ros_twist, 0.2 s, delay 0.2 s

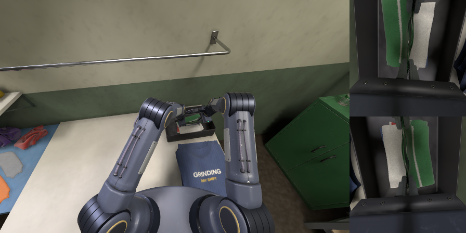R 634 -185 889, 21 27 -94, 95 17 26, 5. L 612 -60 890, 29 -17 -94, -95 -17 -26, 5. Base. Head 0 49. Camera 53 -1 1605, 66 0 -75, 0 -100 0

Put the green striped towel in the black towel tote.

right_twist: {linear: {x: -0.026, y: -0.001, z: -0.012}, angular: {x: 0.00, y: 0.00, z: 0.00}}
right_gripper: {position: 0.005}
left_twist: {linear: {x: -0.020, y: -0.004, z: -0.011}, angular: {x: 0.00, y: 0.00, z: 0.00}}
left_gripper: {position: 0.005}
cmd_vel: {linear: {x: 0.000, y: 0.000}, angular: {z: 0.00}}
head: {pan: 0.00, tilt: 0.00}
